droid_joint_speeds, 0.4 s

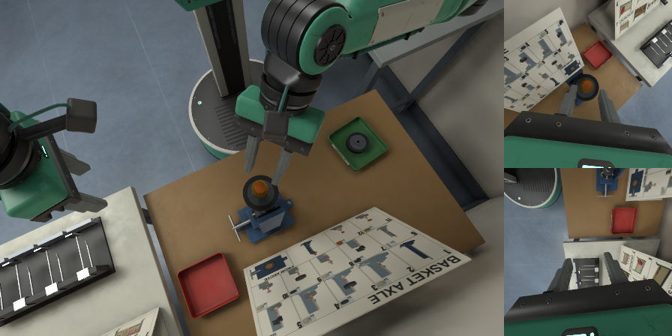R joints 125 52 -110 94 -69 98 -63, 584 -340 451, -1 -1 -100, 97 23 -1, 55. L joints 90 15 -72 93 -107 80 32, 638 -91 402, 38 -38 -84, -71 -70 0, 37. Torso joints 626. Base. Camera 757 -125 812, -30 4 -95, 34 94 -7

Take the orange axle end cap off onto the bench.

[0.11, -0.03, -0.15, 0.01, 0.05, -0.08, 1.57, 0.50, -0.07, -0.08, -0.06, -0.14, -0.07, -0.10, -0.06, 0.66, 0.000, 0.000, 0.000, 0.000]
